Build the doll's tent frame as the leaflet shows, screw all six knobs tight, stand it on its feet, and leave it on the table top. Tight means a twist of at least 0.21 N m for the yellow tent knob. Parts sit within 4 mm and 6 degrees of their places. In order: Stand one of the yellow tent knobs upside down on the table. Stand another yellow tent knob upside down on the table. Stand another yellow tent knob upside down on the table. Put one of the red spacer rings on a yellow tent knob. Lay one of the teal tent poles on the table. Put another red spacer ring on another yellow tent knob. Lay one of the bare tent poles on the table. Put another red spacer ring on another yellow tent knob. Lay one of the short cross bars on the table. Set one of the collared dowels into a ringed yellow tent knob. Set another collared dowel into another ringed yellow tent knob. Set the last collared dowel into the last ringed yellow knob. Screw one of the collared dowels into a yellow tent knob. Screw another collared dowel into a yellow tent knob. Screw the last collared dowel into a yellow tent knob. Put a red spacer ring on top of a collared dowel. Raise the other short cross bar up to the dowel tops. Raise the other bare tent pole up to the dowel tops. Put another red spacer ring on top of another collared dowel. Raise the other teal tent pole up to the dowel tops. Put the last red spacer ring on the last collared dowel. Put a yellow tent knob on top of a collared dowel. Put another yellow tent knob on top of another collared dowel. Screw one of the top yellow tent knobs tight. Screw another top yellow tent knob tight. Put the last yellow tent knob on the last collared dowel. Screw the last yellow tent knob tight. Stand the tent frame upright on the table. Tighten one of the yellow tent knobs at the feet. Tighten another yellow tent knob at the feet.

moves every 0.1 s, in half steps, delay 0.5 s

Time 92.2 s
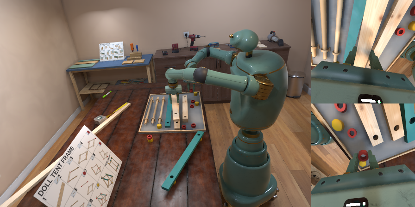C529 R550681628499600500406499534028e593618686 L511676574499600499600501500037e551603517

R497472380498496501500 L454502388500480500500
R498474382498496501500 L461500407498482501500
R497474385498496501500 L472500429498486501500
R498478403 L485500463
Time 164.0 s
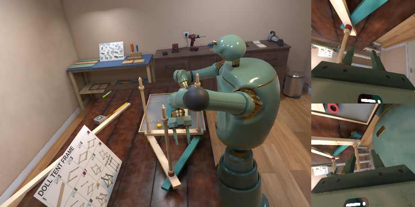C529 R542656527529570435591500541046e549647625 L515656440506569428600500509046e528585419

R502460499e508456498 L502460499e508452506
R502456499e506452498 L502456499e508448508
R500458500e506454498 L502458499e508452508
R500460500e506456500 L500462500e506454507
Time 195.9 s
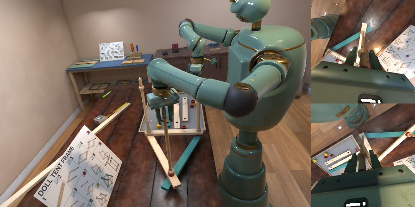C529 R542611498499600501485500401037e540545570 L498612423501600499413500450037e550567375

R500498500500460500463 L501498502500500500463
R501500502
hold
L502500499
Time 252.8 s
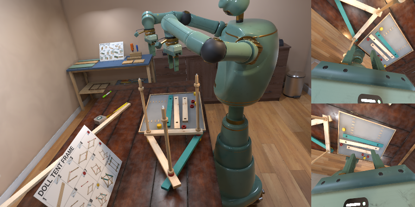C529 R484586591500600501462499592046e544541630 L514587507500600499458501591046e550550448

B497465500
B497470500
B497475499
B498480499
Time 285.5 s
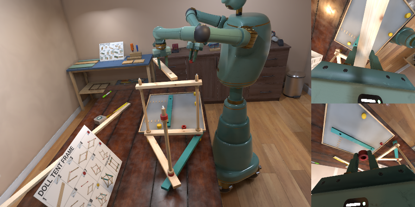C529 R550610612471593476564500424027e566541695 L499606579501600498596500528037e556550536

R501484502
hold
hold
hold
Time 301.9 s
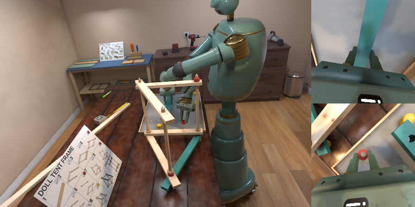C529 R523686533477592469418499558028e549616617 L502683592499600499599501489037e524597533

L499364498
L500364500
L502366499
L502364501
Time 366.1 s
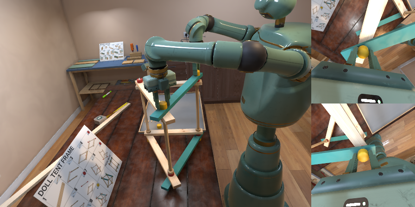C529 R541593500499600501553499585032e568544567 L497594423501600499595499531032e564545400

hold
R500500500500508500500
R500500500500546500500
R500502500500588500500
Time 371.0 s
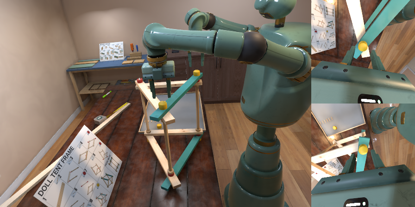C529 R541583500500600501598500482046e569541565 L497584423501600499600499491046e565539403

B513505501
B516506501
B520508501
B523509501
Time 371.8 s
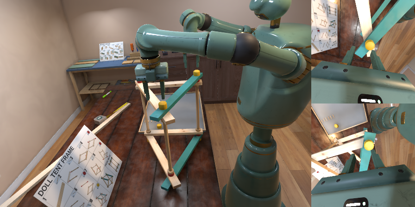C529 R534583498500600501599500483046e563541563 L491584421501600499600499491046e560539401

R502498501 B524510502
B523509502
B522508501
B518507501
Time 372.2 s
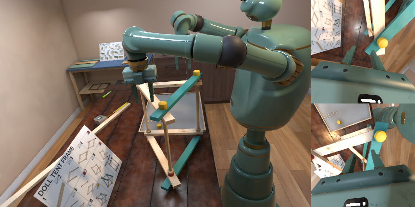C529 R523583494500600501599500483046e552541560 L480584417501600499600499492046e549539398

B515506501
B512505501
B508503500
hold
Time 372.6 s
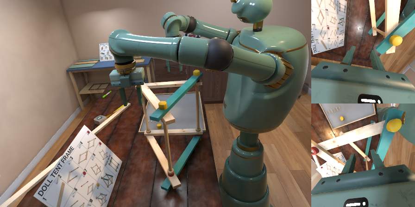C529 R513583491500600501599500484046e541541557 L470584414501600499600499492046e539539395

hold
hold
hold
hold
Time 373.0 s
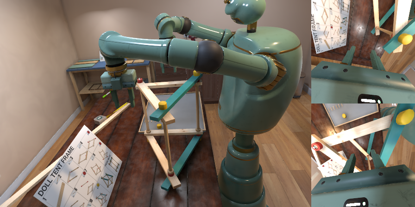C529 R506583489500600501599500484046e534541555 L464584412501600499600499492046e532539393

hold
hold
hold
R491484526500498500497
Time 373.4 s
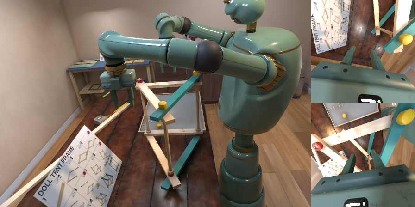C529 R506583489500600501599500484046e533541555 L464584412501600499600499492046e531539393

R475468553
R463456581500498500500
R457458597500496500500
R455490600
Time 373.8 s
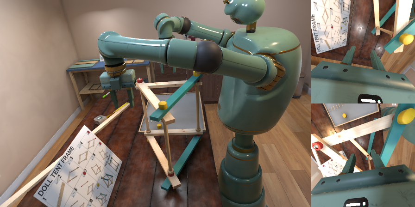C529 R506583489500600501599500484046e533541555 L463584412501600499600499492046e531539393

R460536588501496502500
R469580567
R478608546
R484620533
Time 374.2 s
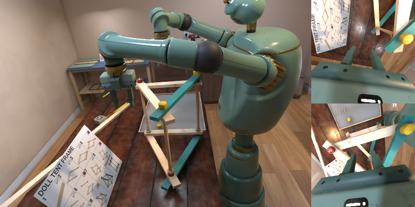C529 R500576502500600501599500485043e535537561 L463584412501600499600499492046e531539393

R487620529
R489620528500498500500
R489620528
R487620529
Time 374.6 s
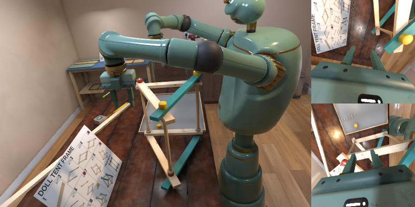C529 R492587518500600500599501488043e537541574 L463584412501600499600499492046e531539393

R485622529
R487622529
R487620529
R487618529
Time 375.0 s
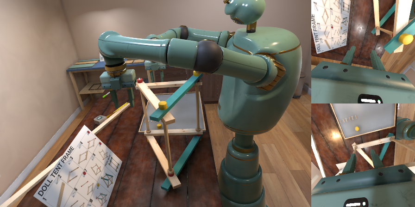C529 R489613525500600501599500489043e535557581 L463584412501600499600499492046e531539393

R487620529500498500500
R487618529
R487618527
R489612522
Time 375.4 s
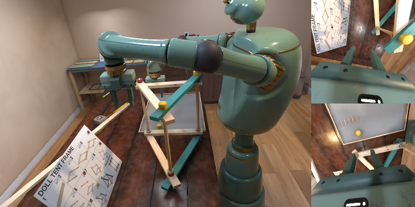C529 R486642532500600501599500489043e535575584 L463584412501600499600499492046e531539393

R492600517
R496582507
R499564502
R498538501
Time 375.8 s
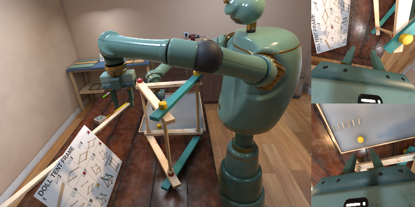C529 R484665537501600501600499490043e535586583 L463584412501600499600499492046e531539393

hold
hold
hold
hold
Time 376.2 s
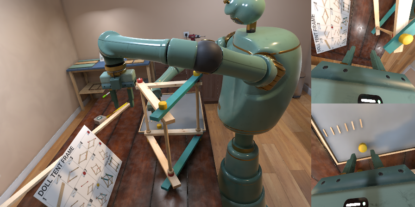C529 R483685540501600501600499491043e537599577 L463584412501600499600499492046e531539393

hold
hold
hold
R499498498
hold
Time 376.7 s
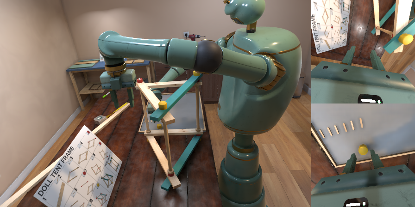C529 R482688540500600501600500491043e537602575 L463584412501600499600499492046e531539393

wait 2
R501514502
R501528502
R502532501
R502528499
R500526500501500502500
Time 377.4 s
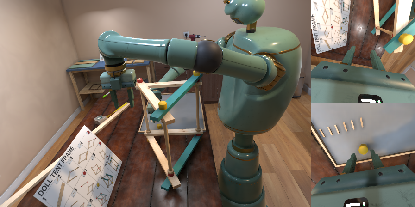C529 R482688540500600501600500491043e537602575 L463584412501600499600499492046e531539393

R500524500
R502514499
R501504502
hold
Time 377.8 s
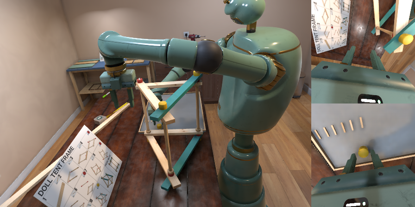C529 R482694540501600501600500491043e538605572 L463584412501600499600499492046e531539393

R502500501500500500460
R502500499500500500460
R500498500500500500468
R500498500
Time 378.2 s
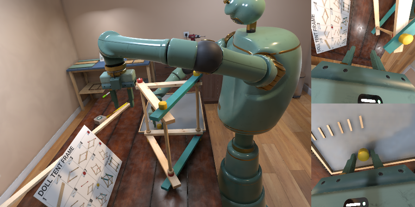C529 R482698540500600501600500491043e538607570 L463584412501600499600499492046e531539393

hold
hold
R502468499
R502438499
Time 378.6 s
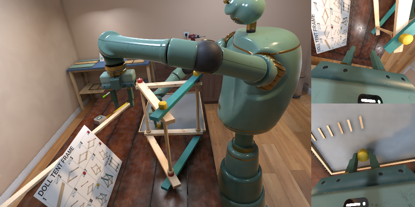C529 R482698540500600501600500491032e538608570 L463584412501600499600499492046e531539393

R500424500
R500432500
R500456500
R502484499
hold
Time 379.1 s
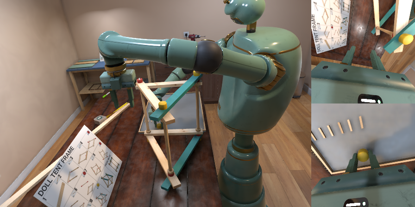C529 R482696540500600501600500491032e538606571 L463584412501600499600499492046e531539393

hold
B501501500
B504509500
B508522500
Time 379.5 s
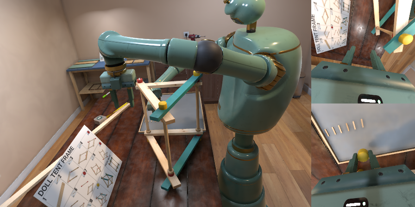C529 R482683540500600501600501491032e537599578 L463584412501600499600499492046e531539393

B512531499
B512530500
B507519500
hold
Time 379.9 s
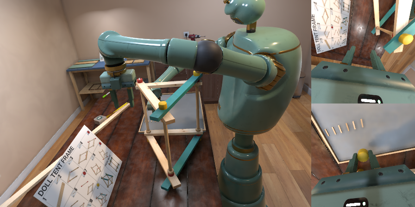C529 R482682540500600501600500491032e537598578 L463584412501600499600499492046e531539392

hold
hold
hold
hold
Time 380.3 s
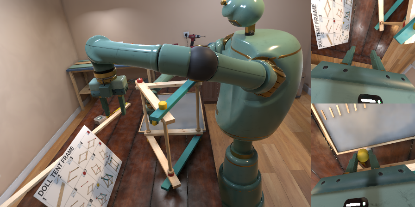C529 R476682527500600501600500491032e532599567 L456585398502600500600498492046e526539382

R499498496
hold
hold
hold
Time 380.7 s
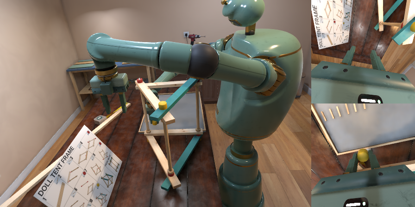C529 R477682529500600500600500490032e531599566 L458583402501600499600499492046e525539381

hold
R510482506500476500500
R523460516500450500500
R534442526500428500500
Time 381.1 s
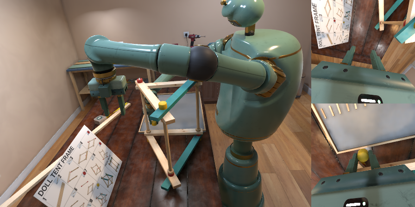C529 R476682528500600501600500490032e531598566 L457584400501600499600499492046e525539381

R541432528500412500500
R544426529499406498500
R544426529501404498500
R544426529501402498500
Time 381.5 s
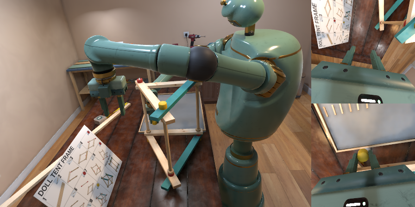C529 R477680529499600501600501502032e531597567 L457584399501600499600499492046e525539381

R544426529501402498500
R544424531499402498500
R544426531499404498500
R541428526501404498500
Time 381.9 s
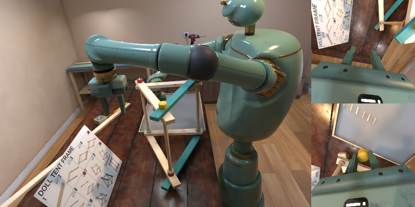C529 R486665535499600500579500561032e535586580 L457584400501600499600499492046e525539381

R535428519501404498500
R524428512499404498500
R513424501499404498500e513442501
R490414480500406500500e495438481
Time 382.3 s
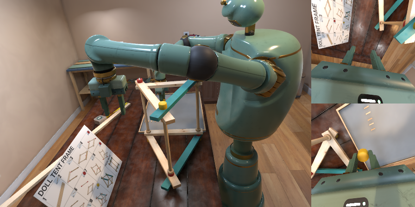C529 R495650541499600500519500598032e541573590 L457584400501600499600499492046e525539381

R470404459502410499500
R453406443502418499500
R442412433500422500500
R437418431500426500500
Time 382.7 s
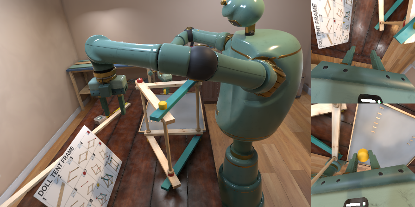C529 R501635545500600500451500587032e548562596 L457584400501600499600499492046e525539381

R437418432500426500500
R440418434498426501500
R439416432498424501500
R437416432501424502500
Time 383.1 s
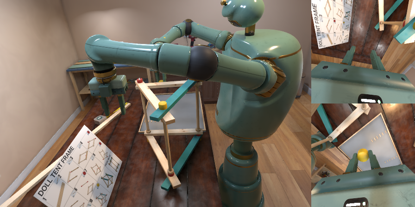C529 R492613534500600501406500534032e541547585 L457584400501600499600499492046e525539381

R440422434501428502500
R449434444501440502500
R461450459501454502500
R480472481501474502500
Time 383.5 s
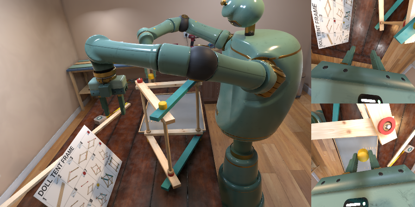C529 R480598521501600501401501487032e535541571 L457584400501600499600499492046e525539381

hold
hold
R501500502
hold
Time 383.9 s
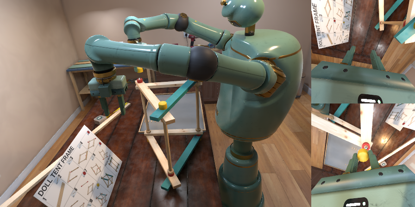C529 R468582508501600501418501443032e530535547 L457584400501600499600499492046e525539381

hold
hold
hold
hold
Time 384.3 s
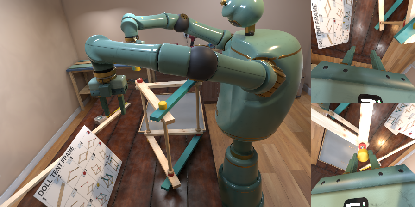C529 R466580507500600501423501437032e529536540 L457584400501600499600499492046e525539381

hold
R502500501
hold
hold
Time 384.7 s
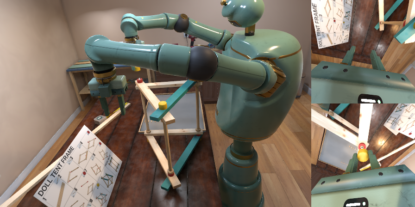C529 R466580507500600502422501437032e529536540 L457584400501600499600499492046e525539381

hold
R502520501
R504542501498500501500
R505546503
R503536503
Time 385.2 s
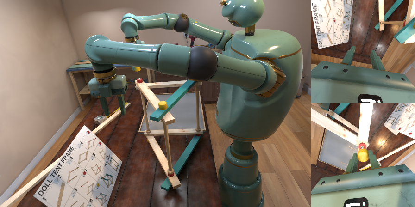C529 R466580507500600502422501437032e529536541 L457584400501600499600499492046e525539381

R502526501
R502516499
R500512500
R501510502
